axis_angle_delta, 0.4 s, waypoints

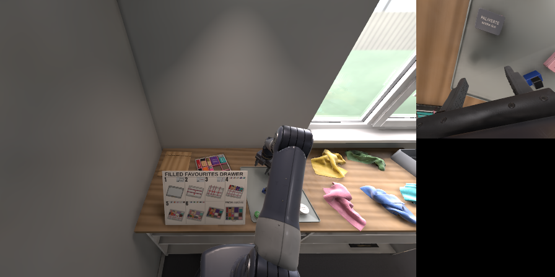R 596 -204 89, 4 1 -100, -81 -58 -4, 71. Base. Camera 27 151 825, 77 -1 -64, -1 -100 0

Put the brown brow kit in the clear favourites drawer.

position: -1.3 -16.0 -0.3; rotation: -0.09 0.17 0.98 9.6
base: 0.0 0.0 0.0
